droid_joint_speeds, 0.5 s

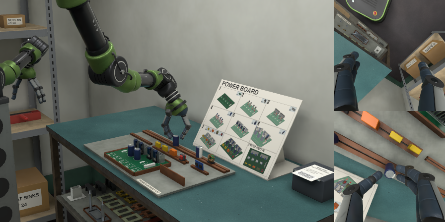R joints -11 24 57 -41 -77 -91, 614 -184 64, 0 0 -100, -34 94 0, 30, tips 0 -24 145, 12 22 146, -12 23 147. L joints 25 -13 120 -41 -100 -105, 324 412 175, 0 0 -100, -35 94 0, 126, tips 0 75 145, 12 -74 147, -12 -74 147. Torso joints 786. Base. Camera -685 -1256 654, 73 63 -28, 65 -76 0

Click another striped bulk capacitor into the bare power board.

[0.00, 0.00, -0.02, 0.00, 0.01, 0.01, 0.82, 0.000, 0.008, 0.000, 0.000, -0.005, 0.000, 0.000, -0.008, 0.000, 0.00, 0.00, 0.00, 0.00, 0.00, 0.00, 0.00, 0.000, 0.000, 0.000, 0.000, 0.000, 0.000, 0.000, 0.000, 0.000, 0.000, 0.000, 0.000, 0.000]
